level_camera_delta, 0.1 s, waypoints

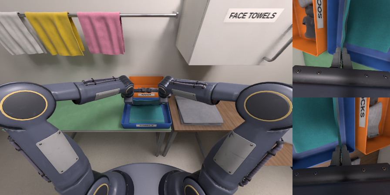R 100 490 465, 0 91 43, 1 -43 91, 3. L -103 491 466, 0 91 42, 0 42 -91, 3. Base. Head 0 45. Camera 623, 0 71 71, 100 0 0

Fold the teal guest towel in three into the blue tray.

R500516477494500500498 L500515476495500500499 B500499500 E503500
